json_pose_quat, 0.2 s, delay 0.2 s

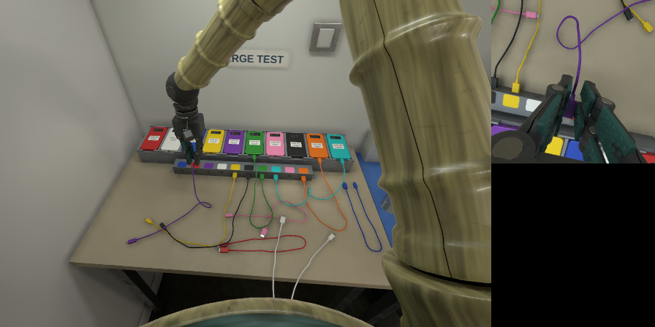R 722 37 964, -9 2 -100, 31 95 -1, 14. Base. Camera 130 -16 1496, 70 -14 -70, -19 -98 0
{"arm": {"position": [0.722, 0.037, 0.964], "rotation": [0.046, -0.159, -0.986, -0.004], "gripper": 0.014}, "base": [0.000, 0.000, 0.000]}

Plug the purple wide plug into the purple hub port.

{"arm": {"position": [0.735, 0.015, 0.872], "rotation": [0.042, -0.135, -0.990, -0.003], "gripper": 0.000}}
